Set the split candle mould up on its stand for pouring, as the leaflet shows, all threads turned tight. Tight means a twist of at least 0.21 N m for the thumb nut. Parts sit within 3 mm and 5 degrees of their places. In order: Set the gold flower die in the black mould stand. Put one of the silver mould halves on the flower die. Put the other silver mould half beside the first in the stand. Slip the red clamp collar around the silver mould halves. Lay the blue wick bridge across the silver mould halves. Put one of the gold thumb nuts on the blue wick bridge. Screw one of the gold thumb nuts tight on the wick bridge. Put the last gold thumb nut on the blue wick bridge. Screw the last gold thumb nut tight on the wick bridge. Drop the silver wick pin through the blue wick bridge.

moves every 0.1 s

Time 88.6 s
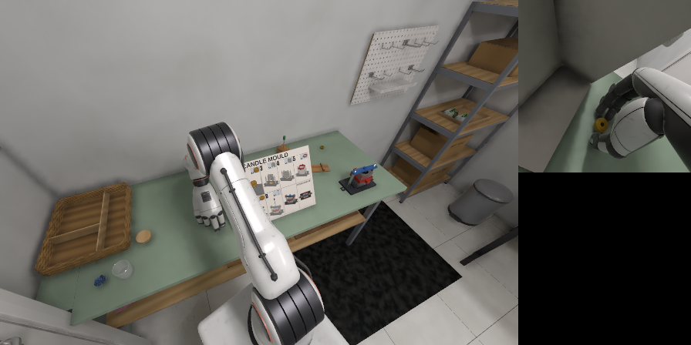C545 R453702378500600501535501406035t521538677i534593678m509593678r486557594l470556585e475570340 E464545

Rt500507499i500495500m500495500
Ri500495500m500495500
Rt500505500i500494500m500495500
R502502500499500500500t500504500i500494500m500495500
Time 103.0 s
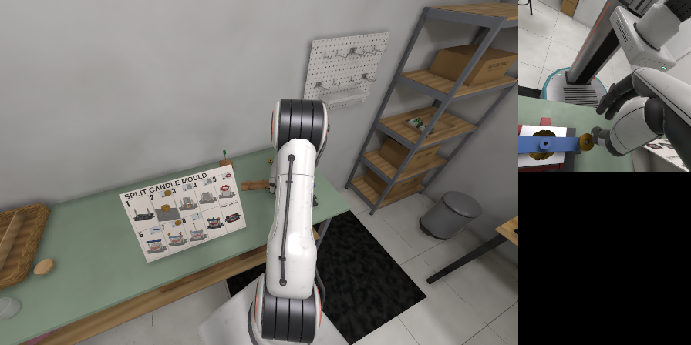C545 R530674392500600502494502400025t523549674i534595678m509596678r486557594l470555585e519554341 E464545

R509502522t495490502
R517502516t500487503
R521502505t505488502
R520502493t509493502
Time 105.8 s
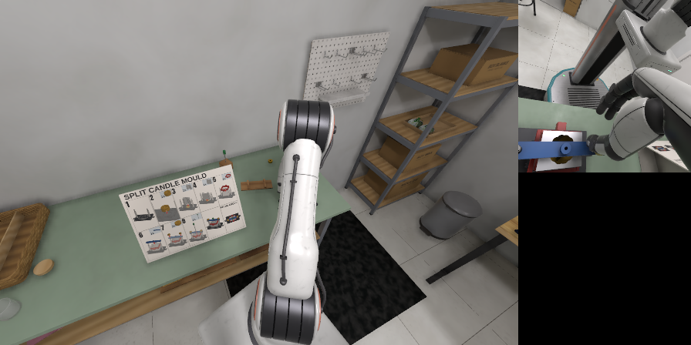C545 R538674390499600503494503400040t527534677i534595678m509596678r486557594l470555585e522554340 E464545

R484502488t495513498
R480501500t492509498
R483501511t495501500
R491502519t499496501
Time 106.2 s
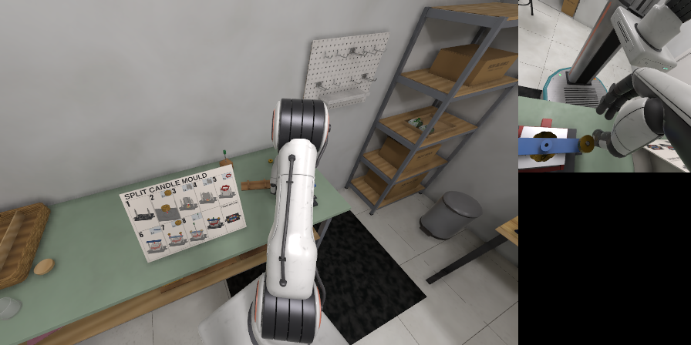C545 R531674391500600502494502400030t520545676i534595678m509596678r486557594l470555585e519553340 E464545

R499502522t501494501
R509502521t502491502
R517502516t504489502
R522502505t508490502
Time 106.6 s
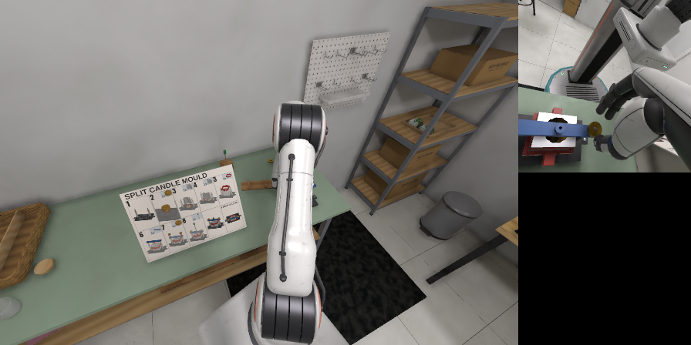C545 R534674397499600501495501400040t515534677i534595678m509596678r486557594l470555585e521558344 E464545

R520502493t511496501
R512502483t509503500
R502502478t506508499
R492501481t502510498
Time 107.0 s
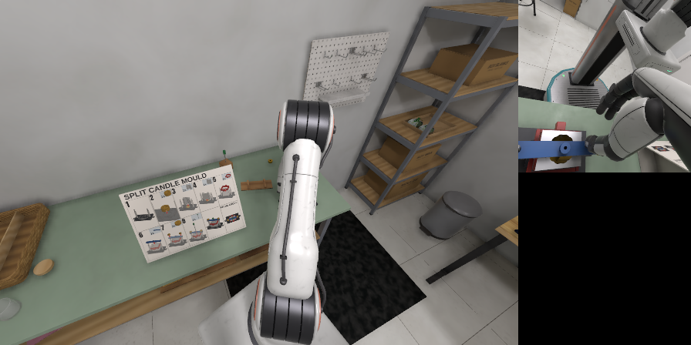C545 R538674390499600502495502400044t529530678i534595678m509596678r486557594l470555585e522555340 E464545

R485501488t497511498
R481502499t494508499
R482502510t492503500
R490501519t491500500
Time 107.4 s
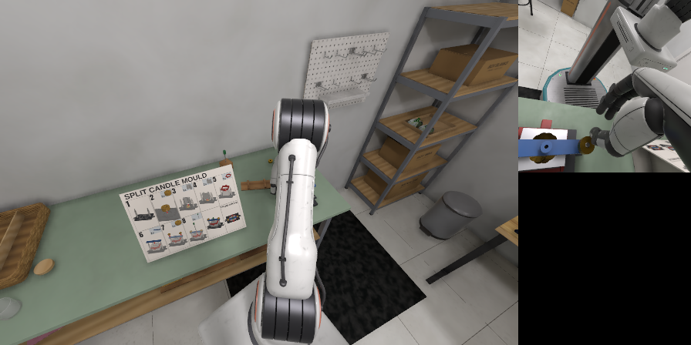C545 R531674391500600502494502400028t526547675i534595678m509596678r486557594l470555585e519553340 E464545

R498502524t492495501
R509502523t495490502
R517502517t500486503
R521502506t504483504
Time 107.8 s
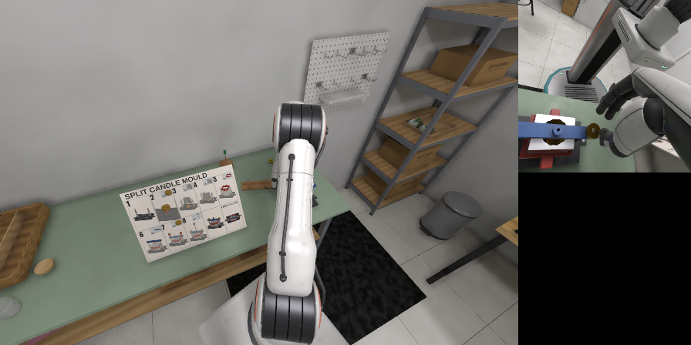C545 R533674397498600501495501400025t509550673i534595678m509596678r486557594l470555585e521558344 E464545

R522502496t507480505
R517505487t515481505
R510508481t519485505
R510508485t524493503
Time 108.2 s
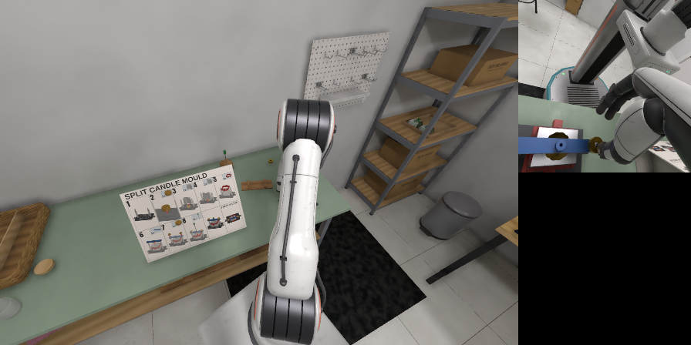C545 R537673391497600504496504400050t502524676i534595678m509596678r486557594l470555585e522553340 E464545

R513508495t528502503
R513507512t528510502
R509507524t531515501
R494509525t526515499
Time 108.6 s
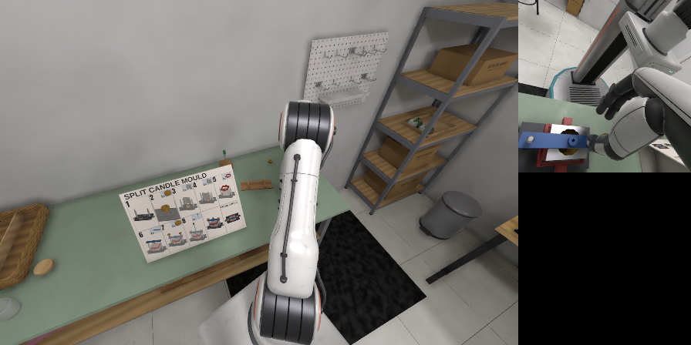C545 R540674396498600503496503400041t530533677i534595678m509596678r486557594l470555585e523556342 E464545

R481504521498498498500t501507499
R485501511500480498500t491503500
R496502504500460499500t487500500
R501502501500451500500
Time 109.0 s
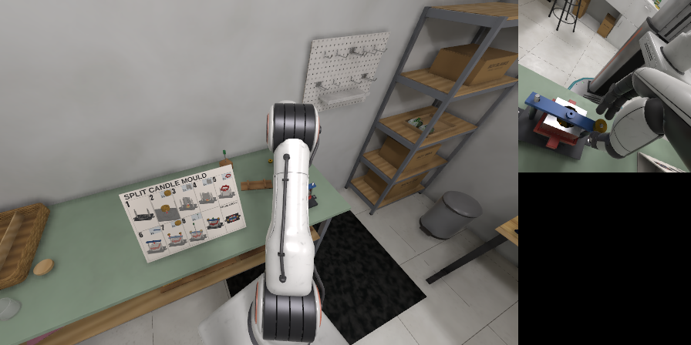C545 R535674400499600501535502406036t523538677i534595678m509596678r486557594l470555585e517558344 E464545

R501501502500450499500
R501501502500451499500t499500500
R501501503500451499500
R501501503501450498500
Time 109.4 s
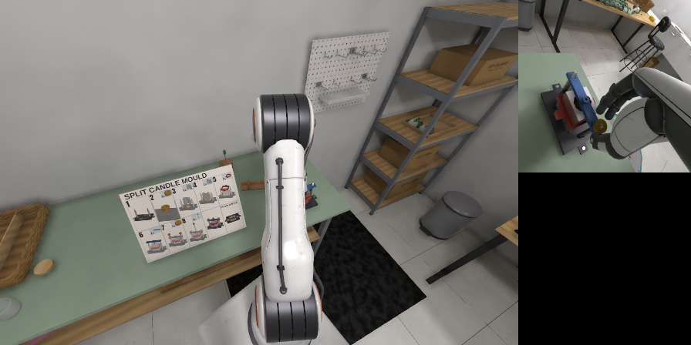C545 R536674401498600501590502455036t522538677i534595678m509596678r486557594l470555585e510548334 E464545

R500501502501450498500
R499501501500450499500
R499501502500451499500
R499501502501451499500
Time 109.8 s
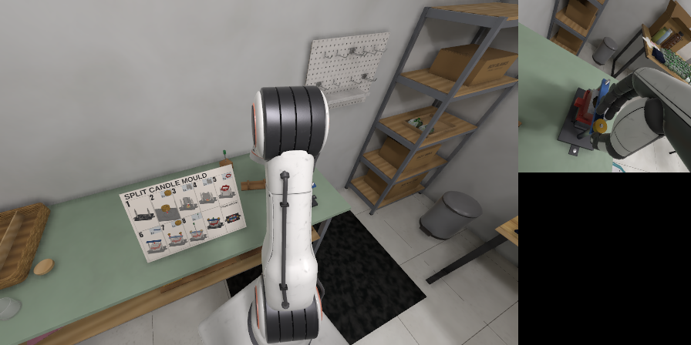C545 R536674402500600500595500530036t522538677i534595678m509596678r486557594l470555585e510539319 E464545

R499501501501455500500
R499501499501472500500
hold
R500501501501499500500
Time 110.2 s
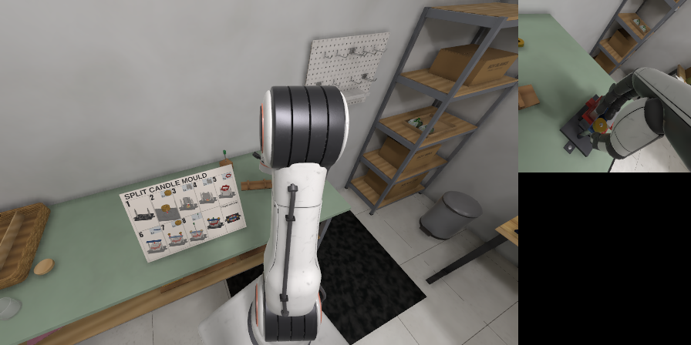C545 R536674401500600501580499560036t522538677i534595678m509596678r486557594l470555585e513535310 E464545

hold
hold
hold
Rt500505500i500494500m500495500
hold
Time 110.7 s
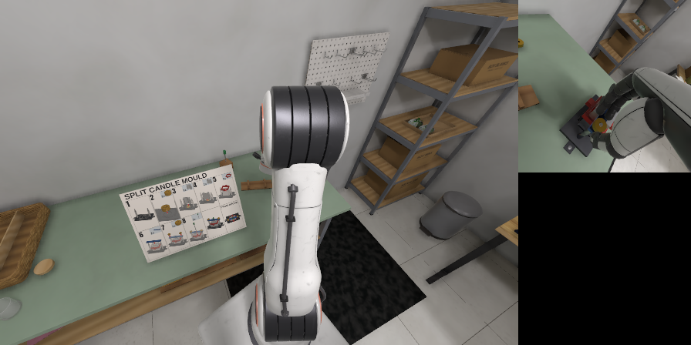C545 R536674401500600501580499560031t522540677i534592678m509593678r486557594l470555585e513535310 E464545

Rt500505500i500494500m500495500
Rt500505500i500494500m500494500
Rt499500500i500494500
Ri500494500m500494500
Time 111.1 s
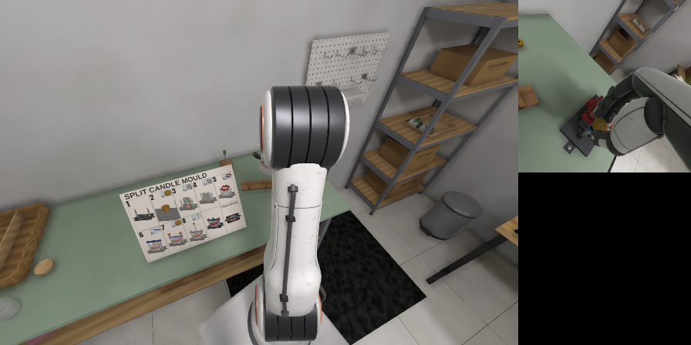C545 R536674401500600501580499560022t522542677i534585679m509586678r486557594l470555585e513535310 E464545

Ri500498500m500494500
Rm500494500
R500502501t500503499i500497499m500499499
Rt501512497i499493498m499496497r500501498l500500498
Rt502522494i498488496m499492495r500500496l500500496
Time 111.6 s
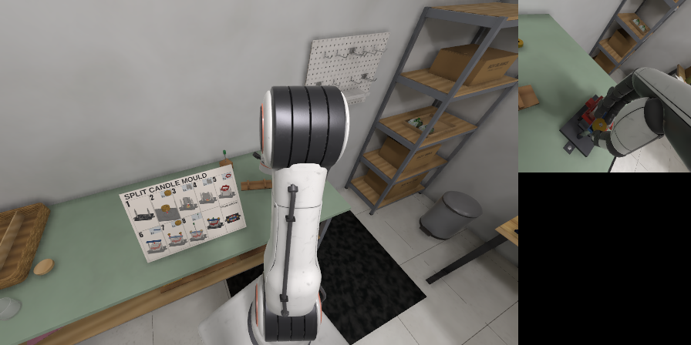C545 R536674401500600501580499560019t521543677i534584678m509583678r486557593l470555584e513535310 E464545

Rm499491496r500500496l501500496
R501501502500506500500t501518495r500500496l501501496
R502501503500517500500r500500496l501501496
R502502503500525501500t502520494i497489496r500500496
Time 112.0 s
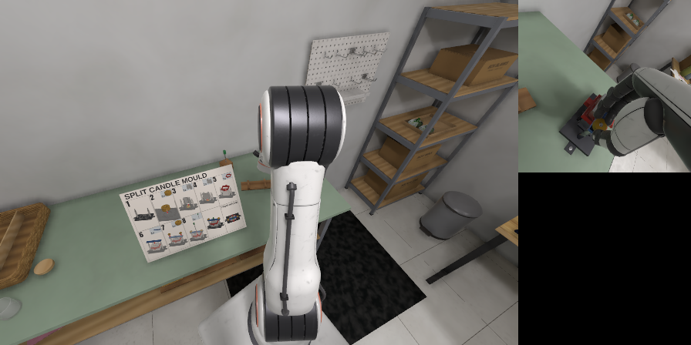C545 R536674401500600502586499550017t520544676i535582678m509582677r486557588l470556579e512536312 E464545

R502501502499528501500t504523493i497488496m500491496r499501496l500501497
R502501501499528500500t507526492i497488496m500490496r499501496l500501497
R502502501499528500500t510527491m499489495r499501496l500501497
R501502501499528500500r500501496l500501497
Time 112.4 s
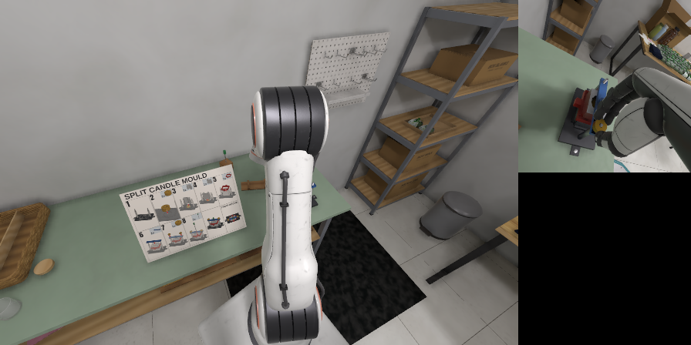C545 R536674401499600502599500511016t514544676i534580678m509582677r486557583l470557575e510539320 E464545

R500502501499528500500t513527492
R501501502499528501500
R501501502499528501500t516526492i497488495r499502499l500501499
R501501501499528501500
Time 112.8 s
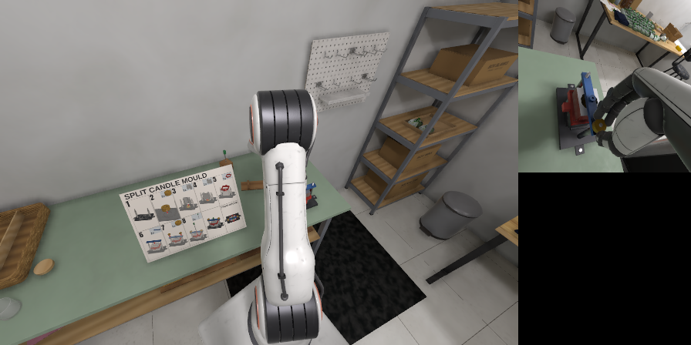C545 R536674400500600502595501470014t513545676i534580678m508580677r486559580l469558573e509544328 E464545

R501501501499528501500t518527491m500492496
R501501501499522501500i496487495r500502499
R501501502500512500500t519527491
hold
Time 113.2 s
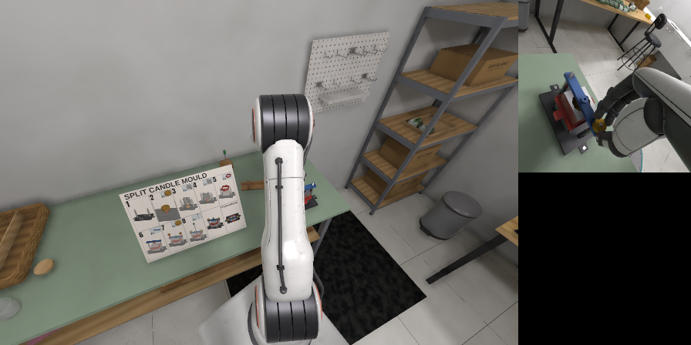C545 R535674400500600502583501444015t516545676i535581678m509581677r486561580l469559572e510549334 E464545

hold
hold
R502502500499511501500
R502502500499520501500
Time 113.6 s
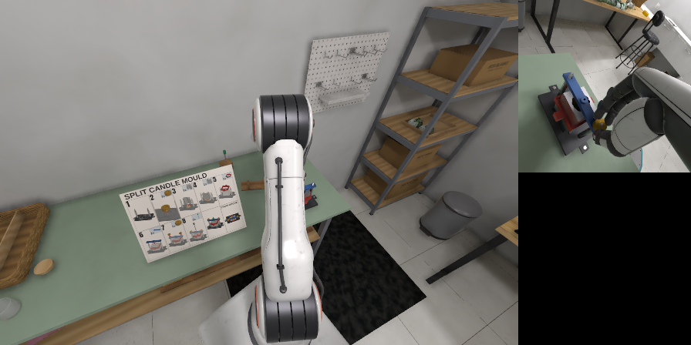C545 R536674401499600502579502439016t519544676i534581678m509581677r486561579l469559572e511549335 E464545

R501502500499524501500
R501502500500524500500
R500502499500525500500t515527491m499489495
R500502499499525501500
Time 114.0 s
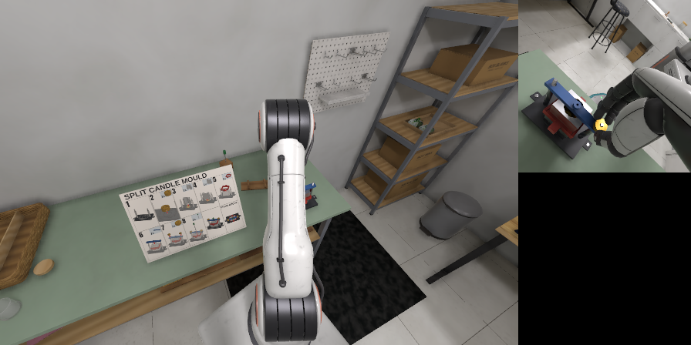C545 R535674400500600502554502416017t517544676i534581678m509582677r486561579l469559572e513554340 E464545

R501502501500524501500
R502502502500523501500t516528491i496485494m500494498
R502502501500515501500
hold
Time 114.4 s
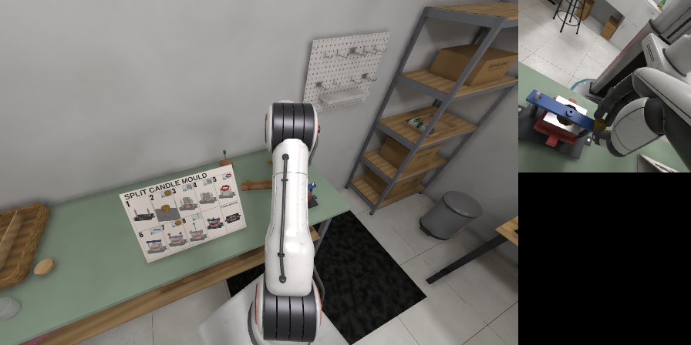C545 R535674400500600502527502404015t524544676i534581678m508580676r486561579l469559572e516557344 E464545

hold
Rt505521494i498489496m500495498
Rt502507498i499496499m500498499
Rt500499500i500501500m500501500
R501502501499498500500t500499500i500502500
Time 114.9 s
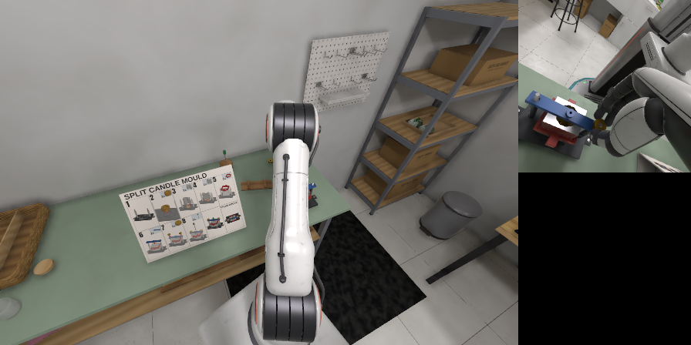C545 R535674400499600502527502404019t525542677i534582678m508580676r486561579l469559572e517557344 E464545

R502502502500484500500t500499500i500502500m500502500
R502502502500469500500t501499500i500502500m500503500
R501501502500462499500t500496500i500507500m500509501r500499502l500499502
R501501503500463499500t497493500i500511500m501514501
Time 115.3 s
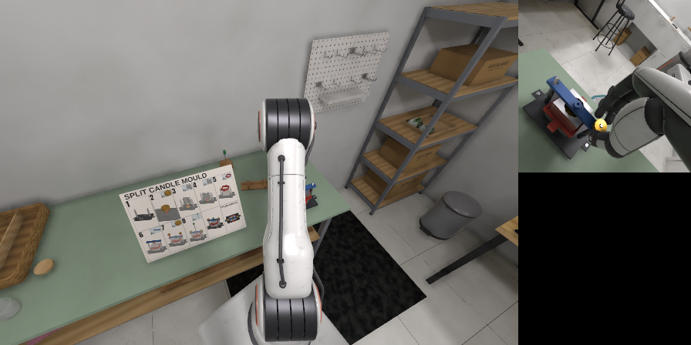C545 R536674400498600501567502426027t525539677i534587678m508587677r486560581l468559573e513553339 E464545

R500501502500477499500t496493499m501511501r500497508l501497507
R500501502500492499500t497498499r500498506l501499504
Rt498503500l501498508
Rr500500503
